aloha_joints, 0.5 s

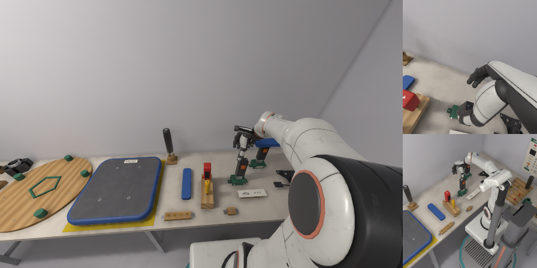R joints 21 -5 121 12 42 -34, 547 -92 1022, -7 18 -98, 98 -17 -10, 86, tips 21 13 176, 34 121 178, 9 120 178, -14 57 93, -30 56 83. Torso joints 486. Base. Camera 27 150 1566, 79 -5 -62, -7 -100 0
[0.358, -0.089, 2.115, 0.217, 0.731, -0.585, 0.63, 0.021, 0.013, 0.176, 0.034, 0.121, 0.178, 0.009, 0.120, 0.178, -0.014, 0.057, 0.093, -0.030, 0.056, 0.083, 0.486, 0.000, 0.000, 0.000]

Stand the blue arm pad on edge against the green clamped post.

[0.102, -0.040, 2.057, -0.271, 0.760, 0.232, 0.63, 0.021, 0.013, 0.176, 0.034, 0.121, 0.178, 0.009, 0.121, 0.178, -0.014, 0.057, 0.093, -0.030, 0.056, 0.084, 0.486, 0.000, 0.000, 0.000]
